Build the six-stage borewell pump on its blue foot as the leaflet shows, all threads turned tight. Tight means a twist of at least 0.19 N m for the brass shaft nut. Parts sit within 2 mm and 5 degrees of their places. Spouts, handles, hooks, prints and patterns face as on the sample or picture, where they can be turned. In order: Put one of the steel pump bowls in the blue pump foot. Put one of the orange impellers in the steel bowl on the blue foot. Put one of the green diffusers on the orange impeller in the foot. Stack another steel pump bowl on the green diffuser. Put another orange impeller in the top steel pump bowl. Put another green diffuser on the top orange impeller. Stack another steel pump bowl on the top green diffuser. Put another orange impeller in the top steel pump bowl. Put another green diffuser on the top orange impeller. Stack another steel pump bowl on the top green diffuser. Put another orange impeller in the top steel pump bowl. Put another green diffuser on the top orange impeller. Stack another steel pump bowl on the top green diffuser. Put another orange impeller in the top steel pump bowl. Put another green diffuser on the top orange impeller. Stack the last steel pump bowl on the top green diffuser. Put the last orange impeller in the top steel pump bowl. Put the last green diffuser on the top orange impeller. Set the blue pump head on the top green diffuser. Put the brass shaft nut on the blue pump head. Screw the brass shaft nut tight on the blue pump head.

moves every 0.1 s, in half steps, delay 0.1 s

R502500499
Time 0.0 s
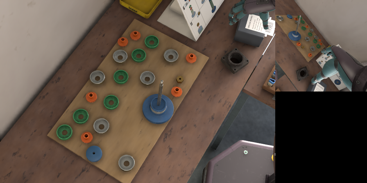C565 R600796450500600500402500520096t515488623i521606624m504606625r487607622l472604602e604699377

Rm500498500
Ri498500500m500481499r500489501l500498501
Ri496500500m500456485r500458494l502476507
Ri495500500m502445462r502437467l506446496
R502498499m502458456r503449447l507439468
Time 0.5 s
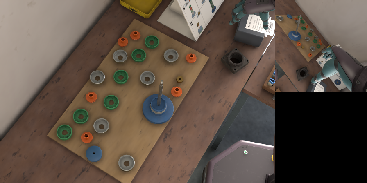C565 R600796450500600500402500520086t515488623i518605624m504573618r487578620l473590608e604699377

Ri498500500m502482468r502476456l504462454
Rr501496479l502488463
Rm500499494l500500483
Rt500501500i500499500m500500496r500501495l501500494
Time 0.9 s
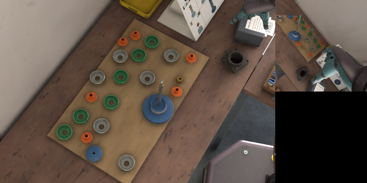C565 R600796450500600500402500520072t515488623i516605624m506544578r490540571l478539563e604699377

R496504501498502501500t500511501i500489501
R485512503497504502500t500514501i500491501
R466532506492510503500t500508501i500492501r500500499
R444552510486516504500t500505500i500495500
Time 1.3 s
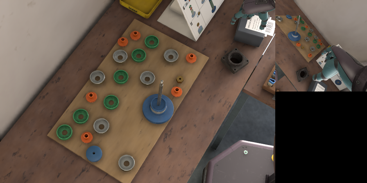C565 R598797450499600499402500521056t515499624i516596625m506544575r490541566l479539559e604699378

R427570512482520505500t500509501i500489501m500500499r500500499l500500499
R414582516478524507500t500501500i500499500r500499500l500501500
R410586516478526507500t499500500i500501500r500499500
R410588516477526508500t500497500r500500501l500500501
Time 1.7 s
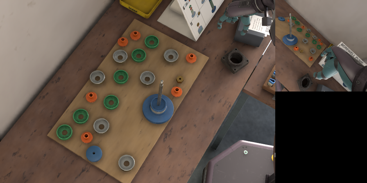C565 R586809452496599488405500532048t515504625i516589626m506544574r490540566l479539559e596706384

R410590516478528510500t500499500r500501500
R410590516479528512500i499500500
R408590517480528513500
R409590514480526513500
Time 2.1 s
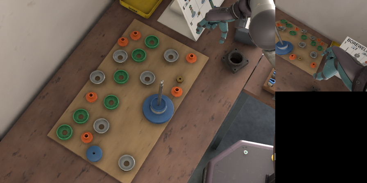C565 R570824455488596476412501547051t515502625i515591625m506544574r490540566l479539560e587717392

R412592515480526513500
R411592513483526514500
R413594514483526514500
R418594513485526514500
